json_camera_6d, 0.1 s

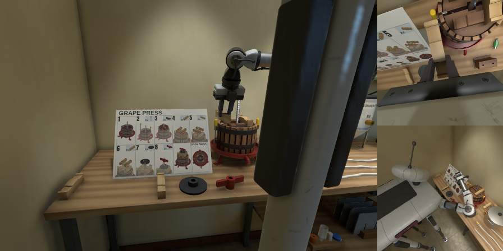R 151 -50 732, -6 83 55, 99 -1 13, 27. Base. Camera 407, 1 -97 -26
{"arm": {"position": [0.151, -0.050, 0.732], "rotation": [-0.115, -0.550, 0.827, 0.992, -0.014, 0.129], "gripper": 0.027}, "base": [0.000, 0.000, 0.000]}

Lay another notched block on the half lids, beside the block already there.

{"arm": {"position": [0.195, -0.062, 0.780], "rotation": [-0.125, -0.554, 0.823, 0.991, -0.023, 0.136], "gripper": 0.000}, "base": [0.000, 0.000, 0.000]}
